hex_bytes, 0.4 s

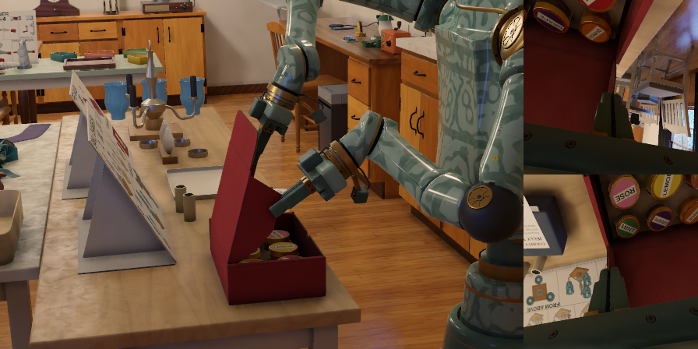R -30 432 1685, -46 89 -7, 18 1 -98, 2. L 15 461 1444, -82 56 -15, 18 0 -98, 2. Base. Camera 630, -1 27 96, 100 3 0

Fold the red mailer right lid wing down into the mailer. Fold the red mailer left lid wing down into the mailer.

A9D81F8F67D8349853FFFA9B7F07DC7C82D77A8FFF800800800
